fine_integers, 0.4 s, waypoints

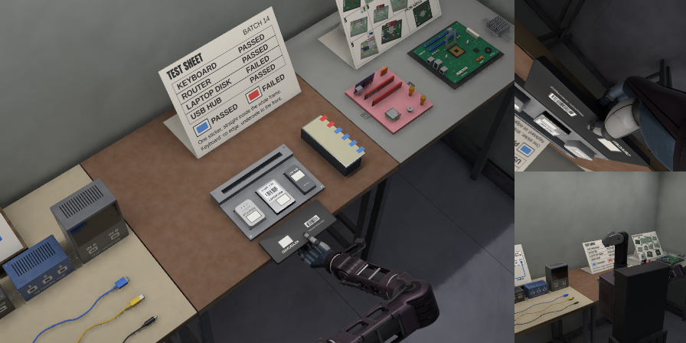R 465 -444 806, 97 22 10, 11 -2 -99, 9, tips 14 28 104, 19 50 105, 3 50 105, -10 50 102, -23 49 91. Base. Camera -257 106 2430, 50 -28 -82, -51 -86 -2
46451,-44377,80591,-12486,9604,-11140,931,1356,2846,10435,1860,5023,10504,334,5050,10465,-1024,5002,10161,-2264,4855,9119,0,0,0

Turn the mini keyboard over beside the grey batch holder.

46448,-44362,80509,-12492,9574,-11085,2529,1351,1635,10482,1857,6180,10531,332,5876,10492,-1026,6102,10170,-2260,6056,9213,9,1,3
